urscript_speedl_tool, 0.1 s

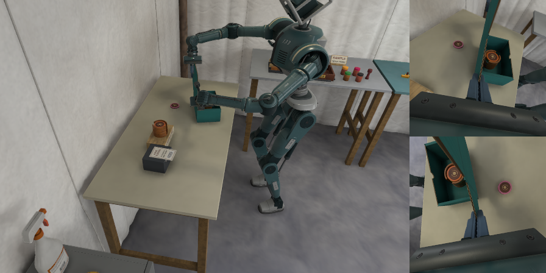R -51 834 1676, 4 94 -35, -99 -1 -13, 2. L -9 842 1354, -11 63 77, 99 1 13, 2. Base. Camera 1011, 2 62 79, 100 -3 0

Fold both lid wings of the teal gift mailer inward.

speedl(in_tool([0.001, -0.019, 0.002, -0.05, 0.00, 0.25]), a=5) # right
rq_move(255) # right
speedl(in_tool([-0.001, 0.012, 0.000, 0.24, 0.00, -0.14]), a=5) # left
rq_move(255) # left
set_base([0.000, 0.000, 0.00])
